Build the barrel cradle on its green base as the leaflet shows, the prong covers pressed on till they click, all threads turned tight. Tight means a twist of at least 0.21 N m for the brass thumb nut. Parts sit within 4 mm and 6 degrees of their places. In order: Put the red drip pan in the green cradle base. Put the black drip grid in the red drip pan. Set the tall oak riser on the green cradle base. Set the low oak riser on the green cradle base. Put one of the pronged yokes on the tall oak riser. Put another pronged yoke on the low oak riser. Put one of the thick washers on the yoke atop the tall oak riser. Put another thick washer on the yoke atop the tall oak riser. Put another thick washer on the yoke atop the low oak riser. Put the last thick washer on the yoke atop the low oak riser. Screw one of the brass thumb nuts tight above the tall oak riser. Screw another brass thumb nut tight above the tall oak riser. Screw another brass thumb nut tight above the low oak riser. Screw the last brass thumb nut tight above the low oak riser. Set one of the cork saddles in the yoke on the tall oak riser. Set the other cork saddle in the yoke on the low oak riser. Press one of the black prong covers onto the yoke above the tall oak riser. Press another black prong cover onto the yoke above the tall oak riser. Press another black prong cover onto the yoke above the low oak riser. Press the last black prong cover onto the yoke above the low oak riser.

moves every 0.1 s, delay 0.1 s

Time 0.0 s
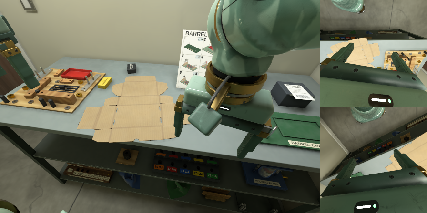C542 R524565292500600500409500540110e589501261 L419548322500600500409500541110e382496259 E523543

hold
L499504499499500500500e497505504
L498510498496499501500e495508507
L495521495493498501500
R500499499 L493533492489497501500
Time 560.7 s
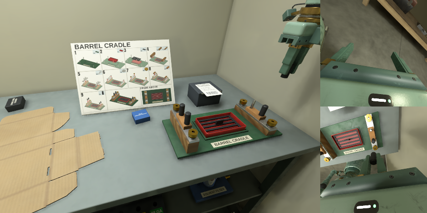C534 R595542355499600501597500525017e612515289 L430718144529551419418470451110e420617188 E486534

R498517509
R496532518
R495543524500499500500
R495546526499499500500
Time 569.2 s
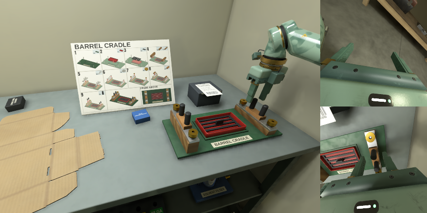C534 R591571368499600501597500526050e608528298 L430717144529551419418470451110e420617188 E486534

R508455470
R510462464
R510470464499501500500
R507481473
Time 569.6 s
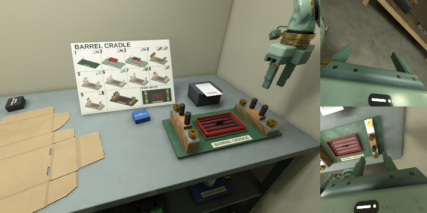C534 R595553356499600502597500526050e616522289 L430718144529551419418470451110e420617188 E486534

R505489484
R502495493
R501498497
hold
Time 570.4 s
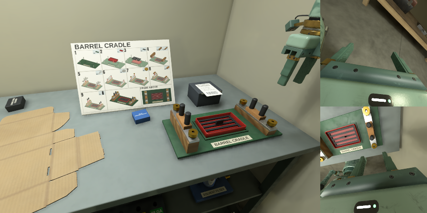C534 R596549350499600501597500525050e618520286 L430718144529551419418470451110e420617188 E486534

hold
hold
hold
hold
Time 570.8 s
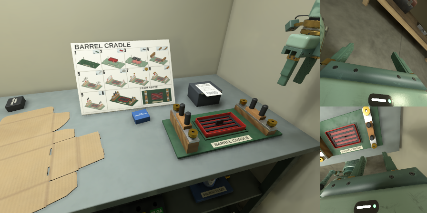C534 R596549350499600501597500525050e618520286 L430718144529551419418470451110e420617188 E486534

done
